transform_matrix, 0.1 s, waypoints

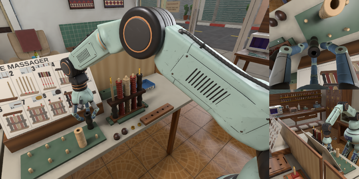R 569 217 914, -3 1 -100, 78 62 -2, 41, tips 0 -28 146, 24 14 146, -25 14 146. Base. Camera 31 322 1360, 69 -50 -53, -59 -80 -2
matrix: -0.619 0.784 -0.031 0.569 0.785 0.620 0.007 0.217 0.025 -0.020 -0.999 0.914; gripper: 0.041; thumb: 0.000 -0.028 0.146; index: 0.024 0.014 0.146; middle: -0.025 0.014 0.146
base: 0.000 0.000 0.000

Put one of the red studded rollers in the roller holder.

matrix: -0.620 0.785 -0.021 0.569 0.785 0.620 0.009 0.217 0.020 -0.010 -1.000 0.918; middle: -0.025 0.015 0.146
